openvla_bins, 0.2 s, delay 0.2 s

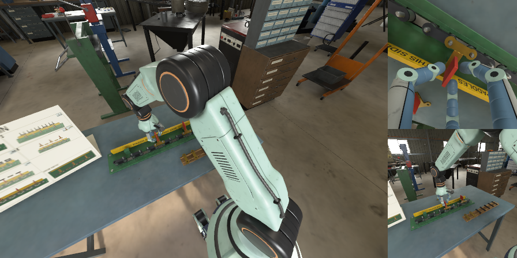R -209 36 696, 6 61 79, -89 39 -23, 26, tips 0 -21 147, 19 10 147, -18 10 146. Base. Head -28 52. Camera 642, 0 -62 -79

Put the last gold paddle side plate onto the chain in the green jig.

126 112 122 130 147 156 53 128 128 128 128 128 128 128 128 128 128 128 128 128 128
